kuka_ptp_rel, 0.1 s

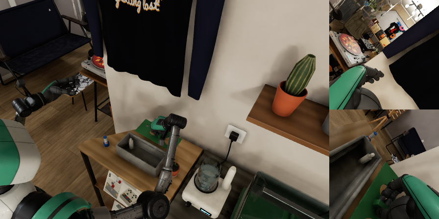R joints 69 37 -29 75 79 -90 -70, 632 -241 116, 29 -6 -96, 8 100 -3, 7, tips 15 35 125, 21 58 123, 4 57 122, -10 40 60, -21 40 54. L joints 35 20 -2 140 24 -71 106, 533 142 341, 60 -80 1, -80 -60 9, 96, tips 15 12 123, 21 -106 124, 4 -106 125, -13 -107 122, -28 -104 102. Torso joints 189. Base. Camera -16 -542 989, 65 29 -70, 44 -90 4

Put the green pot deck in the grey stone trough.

R: PTP_REL {A1 -1.53, A2 2.09, A3 0.22, A4 6.91, A5 0.74, A6 -0.96, A7 4.73}
R: GRIP(0.0)
L: PTP_REL {A1 0.02, A2 0.00, A3 -0.01, A4 -0.05, A5 0.00, A6 0.02, A7 -0.01}
